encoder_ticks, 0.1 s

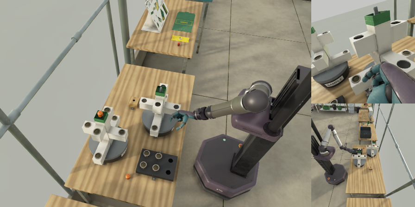R joints -79 56 -40 131 16 -44 99, 452 269 240, 39 66 -64, 86 -51 1, 37, tips 15 11 124, 15 82 125, 7 44 74, -10 40 66, -21 39 60. Torso joints 707. Base. Camera 270 1004 1359, 24 -58 -78, -91 -41 2
1147,2689,1596,3534,2235,1550,3179,37,15,11,124,15,82,125,7,44,74,-10,40,66,-21,39,60,707,0,0,2048

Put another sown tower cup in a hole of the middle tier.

1159,2799,1647,3418,2250,1533,3183,37,15,11,124,15,82,125,7,44,73,-10,40,66,-21,39,59,708,0,0,2048
